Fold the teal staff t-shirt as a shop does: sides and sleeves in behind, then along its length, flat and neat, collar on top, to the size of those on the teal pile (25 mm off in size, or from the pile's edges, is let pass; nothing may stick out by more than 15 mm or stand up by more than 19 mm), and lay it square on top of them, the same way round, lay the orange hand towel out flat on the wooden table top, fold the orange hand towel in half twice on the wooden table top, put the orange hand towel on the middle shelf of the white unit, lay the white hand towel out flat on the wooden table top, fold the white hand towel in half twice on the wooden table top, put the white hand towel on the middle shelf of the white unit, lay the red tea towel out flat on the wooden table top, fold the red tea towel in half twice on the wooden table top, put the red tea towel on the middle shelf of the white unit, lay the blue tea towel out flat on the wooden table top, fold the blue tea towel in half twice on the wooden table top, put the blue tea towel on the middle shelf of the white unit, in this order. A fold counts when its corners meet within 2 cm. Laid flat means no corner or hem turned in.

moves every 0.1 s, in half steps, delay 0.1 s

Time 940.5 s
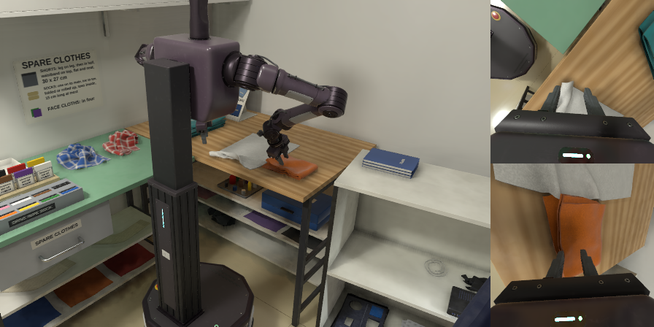C525 R554697673534585540554447566031e583604593 L461690717513596526511473596046e390593729

R498478494496500504504 L508470515499528493500
R499478496497500505500 L507472517500528494500
R500474497495500507500 L510472520500530494500
R504470502495498510500 L515470526499530496500
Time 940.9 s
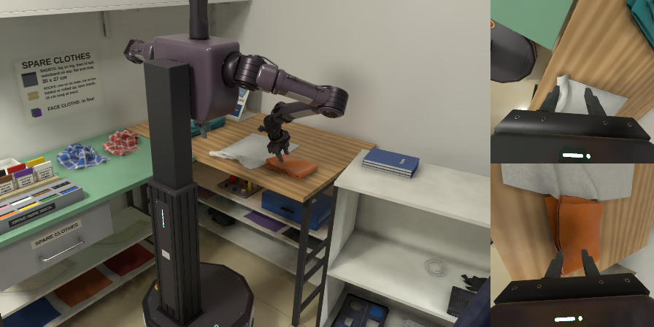C525 R554693672530587538556452567035e584603592 L463685721521595522528472592049e380588724

R507464505497496511505 L521468535500528497500
R509460510497496511500 L526470544499528499500
R512456513495498512500 L532470552499528499500
R513452515495498512500 L538468557500530497500
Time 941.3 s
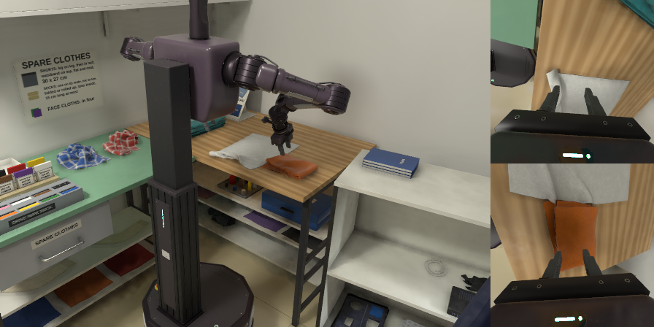C525 R556684675521591536558459570040e585599591 L469678730527595516547473584049e380585724

R513450515494498511504 L536470559499528499500
R512458513495498510500 L530474549499522499500
R509468510498498507500e505480506 L522480534501516499500
R505482503 L512488516501508499500
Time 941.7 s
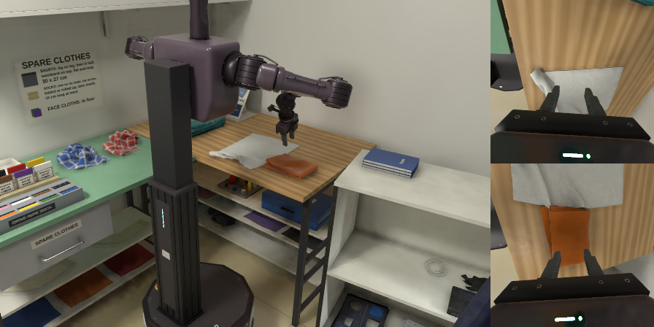C525 R559675678514593533560465572044e586595592 L476672742531595510561472574049e383585726

hold
L499498499500500500500
hold
hold
